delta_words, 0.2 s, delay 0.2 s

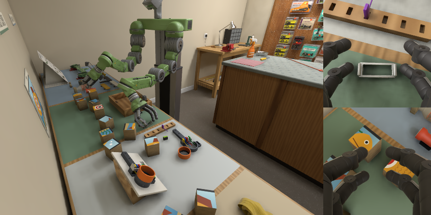R -519 406 1036, -69 70 14, 20 0 98, 22, tips 18 -19 147, 18 19 147, -18 20 146, -18 -20 146. L -71 520 740, 55 71 -44, -63 0 -78, 67, tips 18 42 146, 18 -41 147, -18 -41 147, -18 41 147. Base. Camera 1430, 0 50 87, 100 0 0

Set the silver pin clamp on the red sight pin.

R right 0 open 1t500500500i500500500m500501500r500499500 L away 1 close 34t500483500i500517500m500521501r500479501 B500500500
